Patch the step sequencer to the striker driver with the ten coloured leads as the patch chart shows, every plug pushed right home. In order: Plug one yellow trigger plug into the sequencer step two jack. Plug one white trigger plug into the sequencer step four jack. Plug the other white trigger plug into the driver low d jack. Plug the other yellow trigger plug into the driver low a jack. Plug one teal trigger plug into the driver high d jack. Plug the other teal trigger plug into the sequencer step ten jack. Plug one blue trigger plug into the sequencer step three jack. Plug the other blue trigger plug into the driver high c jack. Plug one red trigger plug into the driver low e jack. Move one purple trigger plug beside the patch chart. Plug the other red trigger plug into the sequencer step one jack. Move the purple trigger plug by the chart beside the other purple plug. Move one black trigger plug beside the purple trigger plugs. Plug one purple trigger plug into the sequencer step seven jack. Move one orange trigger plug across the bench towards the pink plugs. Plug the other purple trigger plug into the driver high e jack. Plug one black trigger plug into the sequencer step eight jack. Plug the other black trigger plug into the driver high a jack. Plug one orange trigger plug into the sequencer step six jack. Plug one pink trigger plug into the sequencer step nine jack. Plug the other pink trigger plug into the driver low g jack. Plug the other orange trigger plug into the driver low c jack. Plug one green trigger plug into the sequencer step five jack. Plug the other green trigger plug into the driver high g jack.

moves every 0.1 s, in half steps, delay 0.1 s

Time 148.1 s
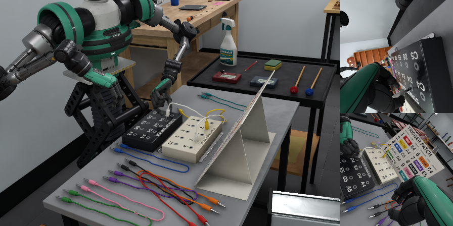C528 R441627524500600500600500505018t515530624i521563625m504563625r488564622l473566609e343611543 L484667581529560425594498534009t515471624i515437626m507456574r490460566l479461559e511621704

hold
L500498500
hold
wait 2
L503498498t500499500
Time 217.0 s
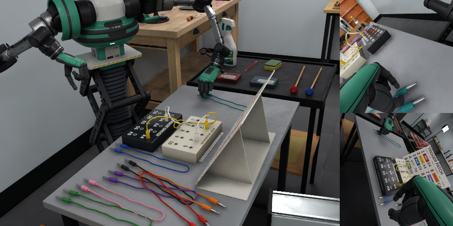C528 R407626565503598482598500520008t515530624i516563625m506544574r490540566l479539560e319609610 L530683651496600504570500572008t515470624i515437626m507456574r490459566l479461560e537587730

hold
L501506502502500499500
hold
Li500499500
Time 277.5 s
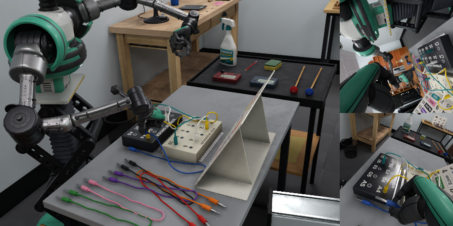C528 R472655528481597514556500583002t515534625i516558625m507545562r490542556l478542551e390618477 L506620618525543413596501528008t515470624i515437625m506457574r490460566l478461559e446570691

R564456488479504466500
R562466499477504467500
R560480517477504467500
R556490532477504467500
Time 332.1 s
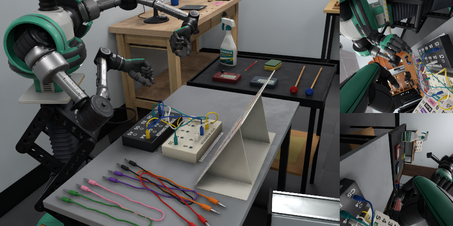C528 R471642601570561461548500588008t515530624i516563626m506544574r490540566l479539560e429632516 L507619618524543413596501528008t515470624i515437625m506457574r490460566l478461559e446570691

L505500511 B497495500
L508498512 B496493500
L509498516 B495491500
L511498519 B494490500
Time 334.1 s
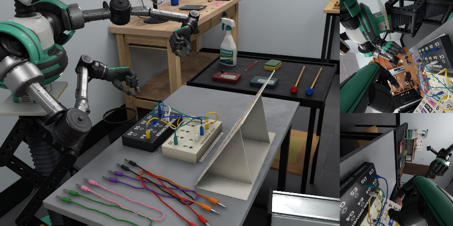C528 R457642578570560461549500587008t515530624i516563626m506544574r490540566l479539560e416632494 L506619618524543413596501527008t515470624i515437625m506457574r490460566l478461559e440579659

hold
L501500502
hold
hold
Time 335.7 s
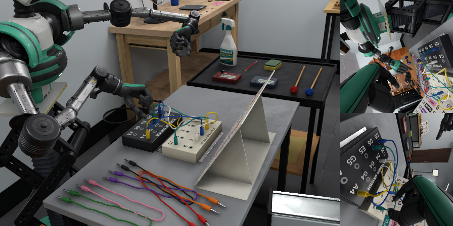C528 R471649542552575459561500579008t515530624i516563626m506544574r490540566l479539560e402620465 L507619618524543413596501527008t515470624i515437625m506457574r490460566l478461559e440580655

R540518400508512509500
R542518399508512509500
R543518400508510509500
R542518401508510509500
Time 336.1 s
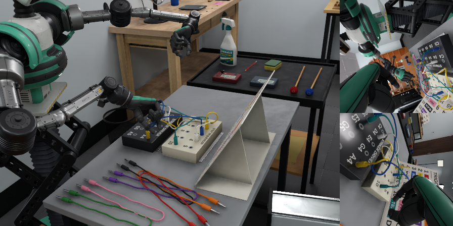C528 R479653521543581461567500574008t515530624i516563626m506544574r490540566l479539560e394610454 L507619618524543413596501527008t515470624i515437625m506457574r490460566l478461559e440580655

R542518401508510509500
R542516399508510509500
R542516399508510509500
R540518400508510509500
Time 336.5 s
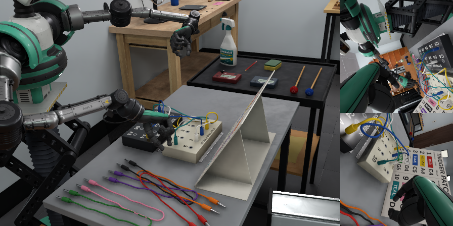C528 R487657500535586463572500569008t515530624i516563626m506544574r490540566l479539560e389602449 L507619618524543413596501527008t515470624i515437625m506457574r490460566l478461559e440580655

R542518401510510508500
R543516400510510508500
R542518399510510508500
R540518400510510508500e518498505
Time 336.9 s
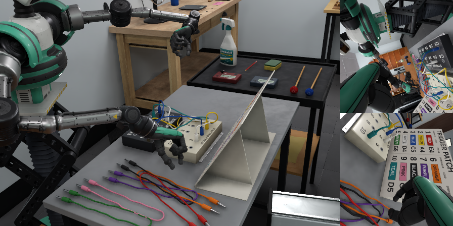C528 R495661480527590467577500564008t515530624i516563626m506544574r490540566l479539560e388599448 L507619618524543413596501527008t515470624i515437625m506457574r490460566l478461559e440580655

R542520401510510508500
R542522401510512508500
R540528402511512509500
R538528406512512507500
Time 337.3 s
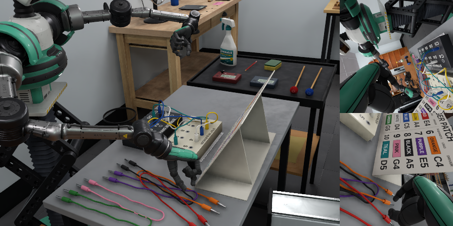C528 R503666459519594473582500557008t515530624i516563626m506544574r490540566l479539560e393601450 L507619618524543413596501527008t515470624i515437625m506457574r490460566l478461559e440580655

R530524426509510506500
R521516449505508504500
R510508476
R503502493500502500500
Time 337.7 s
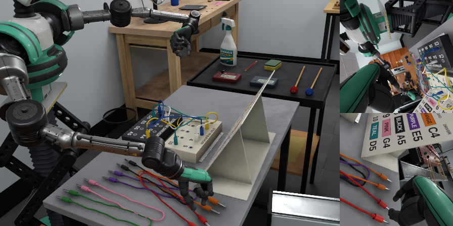C528 R509671445513597478585500552008t515530624i516563626m506544574r490540566l479539560e403605456 L507619618524543413596501527008t515470624i515437625m506457574r490460566l478461559e440580655

R500500500
hold
hold
R504514502500498500500
R508530504500496500500
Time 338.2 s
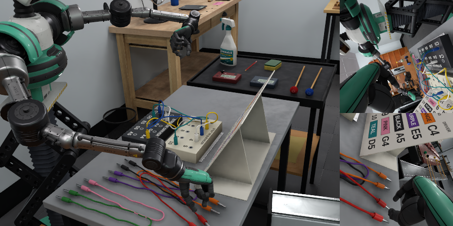C528 R509671445513597478586500552008t515530624i516563626m506544574r490540566l479539560e403606456 L507619618524543413596501527008t515470624i515437625m506457574r490460566l478461559e440580655

R509542506500496500500
R509544506500496500500
R505542504
R501536502
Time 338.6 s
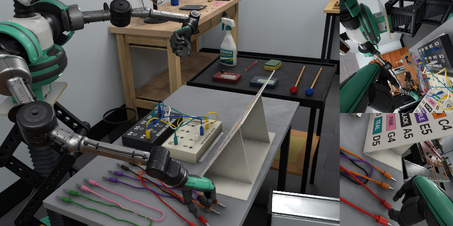C528 R511680446514597479584500554008t515530624i516563626m506544574r490540566l479539560e408610462 L507619618524543413596501527008t515470624i515437625m506457574r490460566l478461559e440580655

R498526501
R499516498499500498500
R499508498i499501500
hold
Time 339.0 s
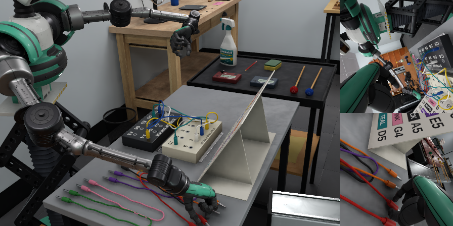C528 R511684446515597479584499554008t515530624i516562625m506544574r490540566l479539560e409612464 L507619618524543413596501527008t515470624i515437625m506457574r490460566l478461559e440580655

Ri499502500
hold
Rt500502500i500499500
Rt500504500i500497500
hold
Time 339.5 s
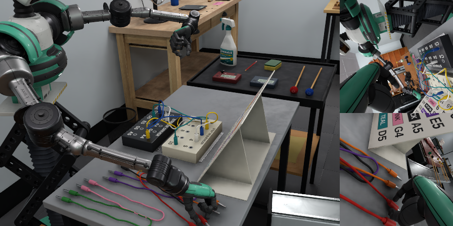C528 R511684446515596478584499554008t515531624i515562625m506544574r490540566l479539560e409612464 L506619618524543413596501527008t515470624i515437625m506457574r490460566l478461559e440580655

Rt501505500i501496500
Rt501504500i501496500
Rt501500500i501495500
Rt500503499i500497499
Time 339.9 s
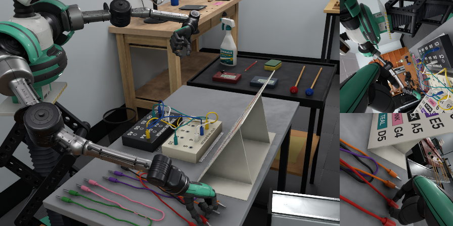C528 R511683446515596478584499554003t515534625i516560626m506544574r490540566l479539560e409612464 L507619618524543413596501527008t515470624i515437625m506457574r490460566l478461559e440580655

Rt501508497i501492497m500500498r500500498l500500498
Rt501514495i502487495m500500497r500500497l500500497
Rt501514496i502486495l501500497
Rm500500497r500500497l501501497
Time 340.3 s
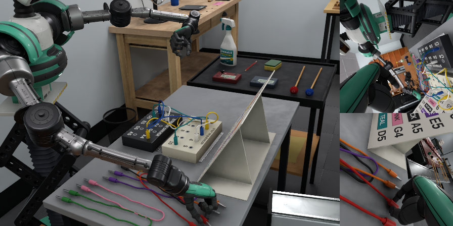C528 R511684446515596478584499554001t515536624i516559625m506544572r490540565l479539558e409612464 L507619618524543413596501527008t515470624i515437625m506457574r490460566l478461559e440580655

Rm500500497r500500497
Rm500500497l500500498
Rm500500497r500500497l500500498
hold
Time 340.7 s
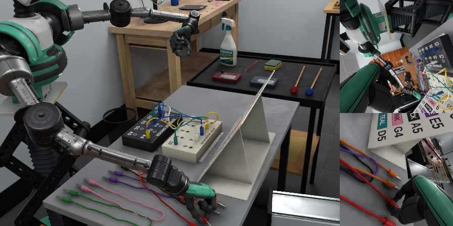C528 R511684446515596478584499554001t515536624i516559625m507544568r490540561l479540555e409612464 L507619618524543413596501527008t515470624i515437625m506457574r490460566l478461559e440580655

Rm500500497r500501497l500501498
hold
Rm500500497r500501498l500501498
hold
Rm500501498r500501498
R497504499
R498500501
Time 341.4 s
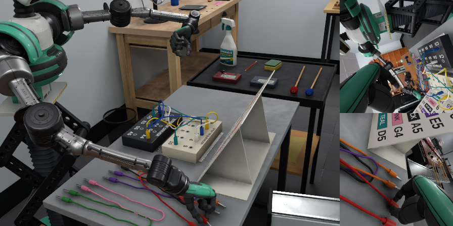C528 R511684446515596478584499554001t515536624i516559625m507545563r490542557l478541551e409612464 L507619618524543413596501527008t515470624i515437625m506457574r490460566l478461559e440580655

R500494500
R500488500
R500476500t501508497i501491497m500500499r500501499l500501499
R499464503500496500500t501504498i501494498r500501500l500501500
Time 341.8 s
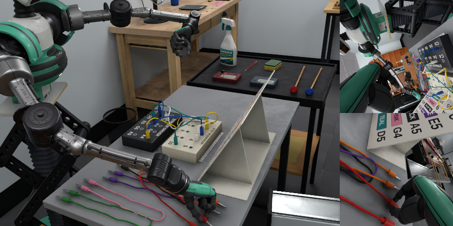C528 R511682446514597478584500554001t514536624i516559625m507545563r490542556l478541551e409611463 L507619618524543413596501527008t515470624i515437625m506457574r490460566l478461559e440580655

R496454505500492500500m500499501l500500501
R495448511500488500500r500500501
R495442511501484502500t501506499i501495499m500499502r500500501e490474482
R495442511501482502500e494474485
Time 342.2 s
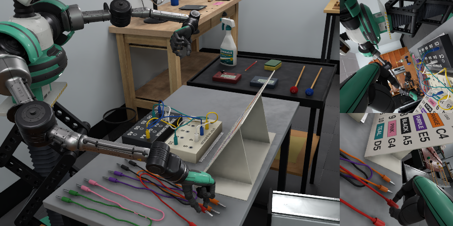C528 R511673448516596479580500560002t515534624i516559625m507544564r490543557l478541552e406608459 L507619618524543413596501527008t515470624i515437625m506457574r490460566l478461559e440580655

R495448513501480502500t501507498i501494498e498480489
R492460517501478502500t501506498i501494498e498486494
R491476526502472499500
R487492531502466499500l501500501
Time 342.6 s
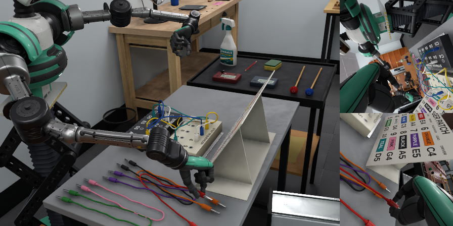C528 R509662452519597482568500573002t515535624i516559625m507544564r490543557l478541552e405604457 L507619618524543413596501527008t515470624i515437625m506457574r490460566l478461559e440580655

R484502533501462502500r500499501
R484504533501462502500
R487504533501462502500
R485504535501462502500
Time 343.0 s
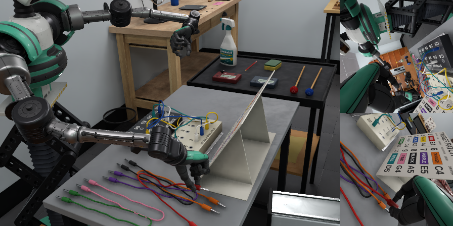C528 R507663458523597488549500587002t515535624i516559625m507544564r490542558l479541553e406604458 L507619618524543413596501527008t515470624i515437625m506457574r490460566l478461559e440580655

R487504533500462500500
R485504535500462500500
R485504535501462502500
R485504535501462502500
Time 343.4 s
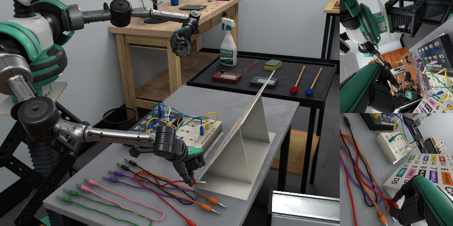C528 R504664465525597494523500597002t515535624i516559625m507544564r490542558l479541553e409606460 L507619618524543413596501527008t515470624i515437625m506457574r490460566l478461559e440580655

R487504533501462502500
R487504533500462500500
R487506533500462500500
R487504533500462500500
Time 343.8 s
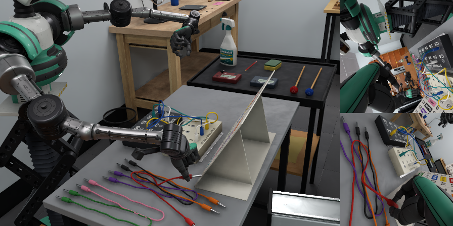C528 R501665474526597502492500600002t515535624i516559625m507544564r490542558l479541553e414606465 L507619618524543413596501527008t515470624i515437625m506457574r490460566l478461559e440580655

R487504533501462502500
R487504533501462502500
R487504533501462502500
R487504533500462500500
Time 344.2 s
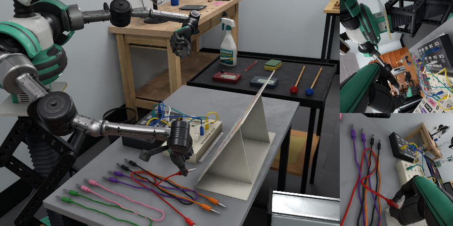C528 R499666480524597509469499595002t515535624i516559625m507544564r490542558l479541553e418606468 L507619618524543413596501527008t515470624i515437625m506457574r490460566l478461559e440580655

R487504533500462500500
R488504535500462500500
R487504533500462500500
R488504535500462500500
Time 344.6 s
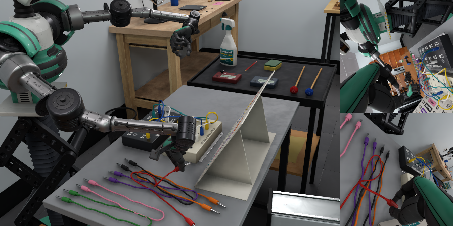C528 R496667487521597515444499583002t515535624i516559625m507544564r490542558l479541553e422606473 L507619618524543413596501527008t515470624i515437625m506457574r490460566l478461559e440580655

R487504533499462503500e523492526
R487504533499462503500e521492527
R487508533500464500500e517496525
R488514535500466500500t502505499e514502527
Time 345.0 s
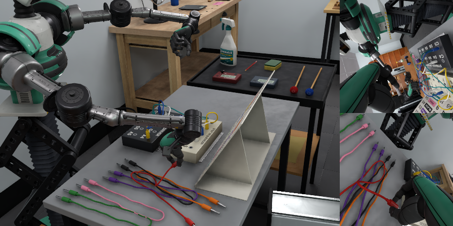C528 R493669496515597520422499562002t515535624i516559625m507544565r490542558l479541553e427605480 L507619618524543413596501527008t515470624i515437625m506457574r490460566l478461559e440580655

R488526532500470500500
R488540532500474500500
R488546528500478500500
R488544525500482500500
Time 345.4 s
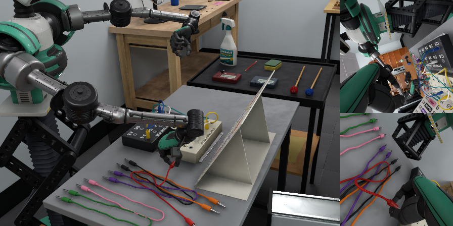C528 R491675501512597523412499547002t515534624i516559625m507544565r490542558l479541553e430607484 L507619618524543413596501527008t515470624i515437625m506457574r490460566l478461559e440580655

R492536517500488500500
R495528511500494500500
R498518504
R499510498
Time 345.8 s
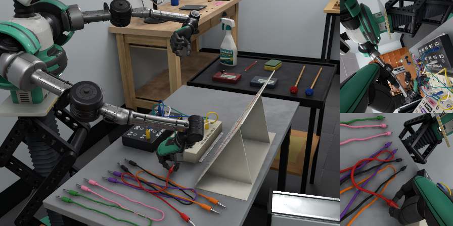C528 R489682505510597524408499540002t515534624i516559625m507544565r490542558l479541553e431609491 L507619618524543413596501527008t515470624i515437625m506457574r490460566l478461559e440580655

R500504500
hold
hold
hold
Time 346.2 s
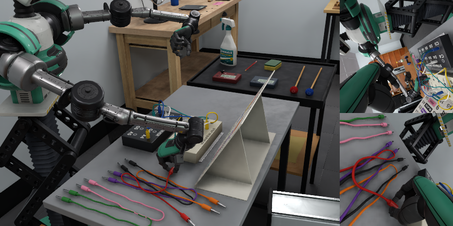C528 R489683505510597523408499540002t515534624i516559625m507544565r490542558l479541553e432609492 L507619618524543413596501527008t515470624i515437625m506457574r490460566l478461559e440580655

hold
hold
hold
hold
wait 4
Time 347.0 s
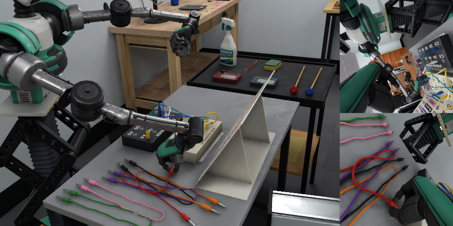C528 R489683505510597523408499540002t515534624i516559625m507544565r490542558l479541553e432609492 L507619618524543413596501527008t515470624i515437625m506457574r490460566l478461559e440580655

hold
hold
hold
hold
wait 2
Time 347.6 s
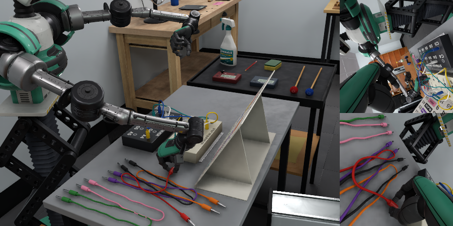C528 R489683505510597523408499540002t515534624i516559625m507544565r490542558l479541553e432609492 L507619618524543413596501527008t515470624i515437625m506457574r490460566l478461559e440580655

hold
hold
hold
hold
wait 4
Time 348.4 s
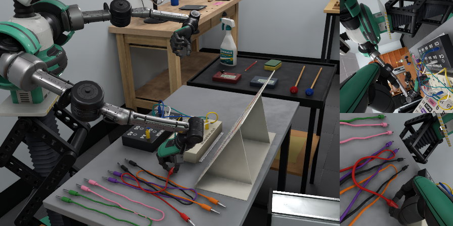C528 R489683505510597523408499540002t515534624i516559625m507544565r490542558l479541553e432609492 L507619618524543413596501527008t515470624i515437625m506457574r490460566l478461559e440580655

hold
hold
hold
hold
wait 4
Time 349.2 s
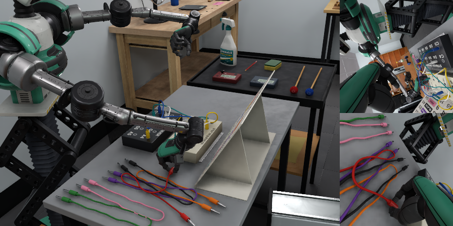C528 R489683505510597523408499540002t515534624i516559625m507544565r490542558l479541553e432609492 L507619618524543413596501527008t515470624i515437625m506457574r490460566l478461559e440580655

hold
hold
hold
hold
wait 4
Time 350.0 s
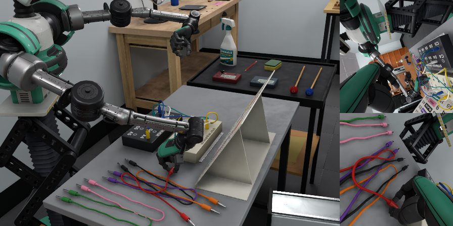C528 R489683505510597523408499540002t515534624i516559625m507544565r490542558l479541553e432609492 L507619618524543413596501527008t515470624i515437625m506457574r490460566l478461559e440580655

hold
hold
hold
hold
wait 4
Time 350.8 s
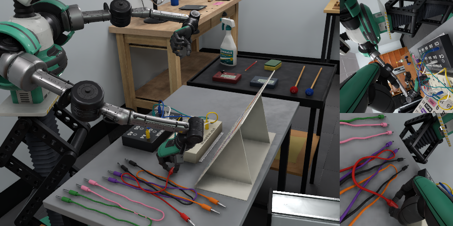C528 R489683505510597523408499540002t515534624i516559625m507544565r490542558l479541553e432609492 L507619618524543413596501527008t515470624i515437625m506457574r490460566l478461559e440580655

hold
hold
hold
hold
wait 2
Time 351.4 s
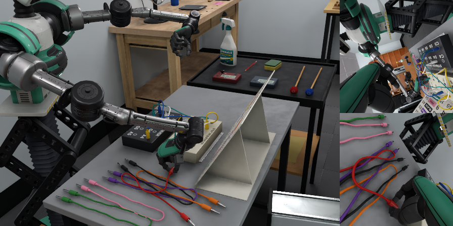C528 R489683505510597523408499540002t515534624i516559625m507544565r490542558l479541553e432609492 L507619618524543413596501527008t515470624i515437625m506457574r490460566l478461559e440580655

hold
hold
hold
hold
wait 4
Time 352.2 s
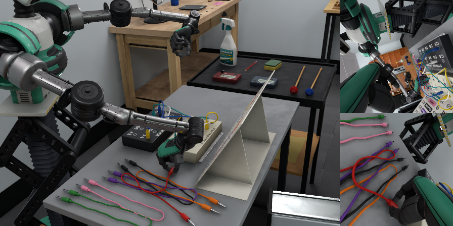C528 R489683505510597523408499540002t515534624i516559625m507544565r490542558l479541553e432609492 L507619618524543413596501527008t515470624i515437625m506457574r490460566l478461559e440580655

Rt501507498i500496499m500500501
hold
hold
hold
hold
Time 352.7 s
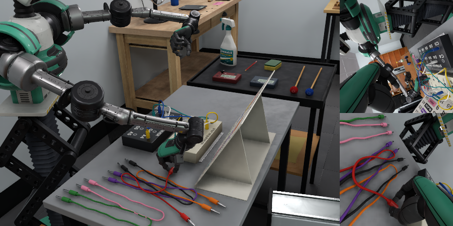C528 R489683505510597523408499540002t515535624i516559625m507544565r490542558l479541553e432609492 L507619618524543413596501527008t515470624i515437625m506457574r490460566l478461559e440580655

hold
hold
hold
hold
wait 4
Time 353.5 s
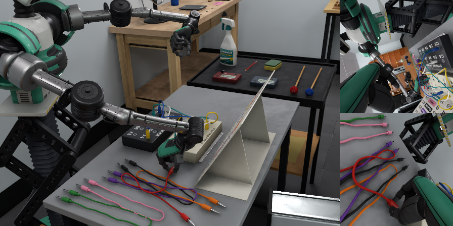C528 R489683505510597523408499540002t515535624i516559625m507544565r490542558l479541553e432609492 L507619618524543413596501527008t515470624i515437625m506457574r490460566l478461559e440580655

hold
hold
hold
hold
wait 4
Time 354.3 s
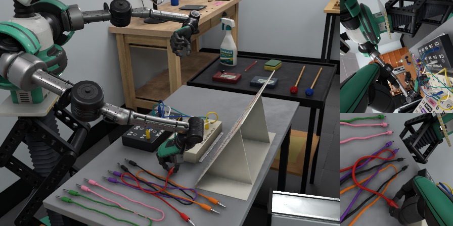C528 R489683505510597523408499540002t515535624i516559625m507544565r490542558l479541553e432609492 L507619618524543413596501527008t515470624i515437625m506457574r490460566l478461559e440580655

hold
hold
Rt501505499i501494498
hold
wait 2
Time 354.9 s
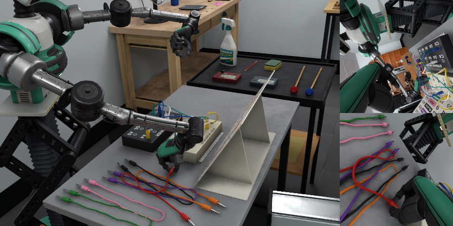C528 R489683505510597523408499540002t515534624i516559625m507544565r490542558l479541553e432609492 L507619618524543413596501527008t515470624i515437625m506457574r490460566l478461559e440580655

hold
hold
hold
hold
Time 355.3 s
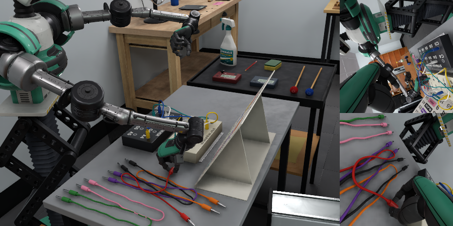C528 R489683505510597523408499540002t515534624i516558625m507544565r490542558l479541553e432609492 L507619618524543413596501527008t515470624i515437625m506457574r490460566l478461559e440580655

hold
hold
hold
hold
